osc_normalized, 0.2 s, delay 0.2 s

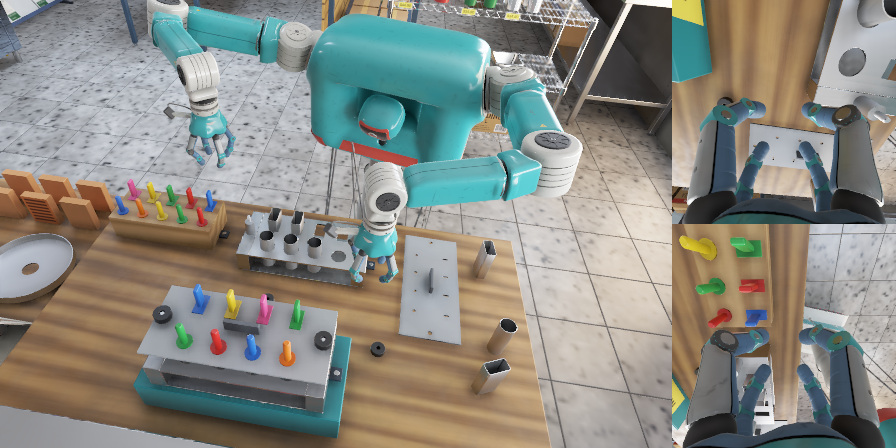R 369 -342 185, 0 0 -100, -84 54 0, 46, tips 0 -30 123, 30 0 123, 0 30 123, -30 0 123. L 499 103 131, 0 -1 -100, -39 -92 1, 53, tips 0 33 123, 34 0 123, 0 -33 123, -34 0 123. Camera 1059 209 810, -67 -23 -70, -36 93 5

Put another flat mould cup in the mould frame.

[0.000, 0.000, 0.000, 0.000, 0.000, 0.000, 0.26, 0.000, 0.000, 0.000, 0.000, 0.000, 0.000, 0.000, 0.000, 0.000, 0.000, 0.000, 0.000, 0.116, 0.327, -0.005, 0.001, -0.002, 0.073, 0.16, 0.000, 0.000, 0.000, 0.000, 0.000, 0.000, 0.000, 0.000, 0.000, 0.000, 0.000, 0.000]
